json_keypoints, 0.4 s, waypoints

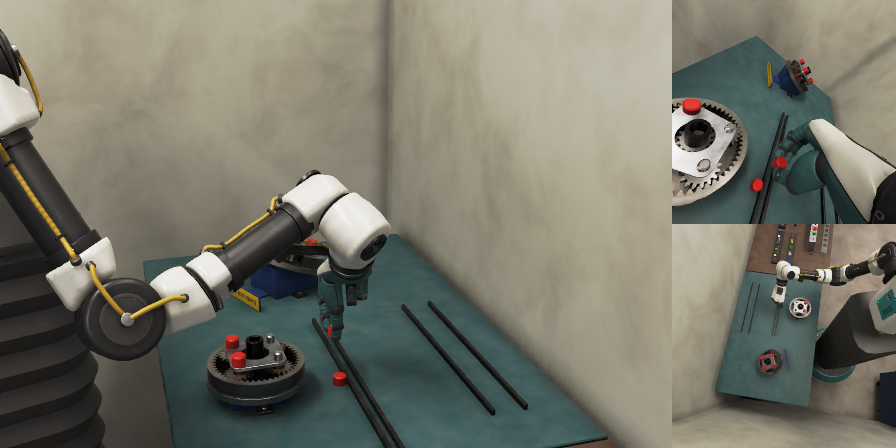R 459 -248 934, 3 3 -100, 39 92 4, 11, tips 15 34 124, 24 60 125, 6 61 125, -10 41 58, -21 40 53. Base. Camera -141 -1216 1491, 50 80 -33, 85 -53 -1
{"arm": {"points": [455.8, -251.5, 1053.8, 452.9, -262.7, 933.3, 465.0, -233.9, 934.4], "thumb": [15.1, 34.2, 124.3], "index": [23.8, 60.3, 125.3], "middle": [6.3, 60.6, 125.0], "ring": [-9.9, 40.8, 57.9], "little": [-21.5, 40.4, 52.5]}, "base": [0.0, 0.0, 0.000]}

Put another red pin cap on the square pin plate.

{"arm": {"points": [373.2, -262.0, 1078.7, 371.7, -266.7, 958.4, 379.3, -248.3, 959.3], "thumb": [17.0, 56.3, 116.1], "index": [21.5, 49.3, 121.5], "middle": [5.8, 49.6, 120.0], "ring": [-9.8, 42.1, 56.0], "little": [-21.5, 41.4, 51.0]}, "base": [0.0, 0.2, 0.000]}
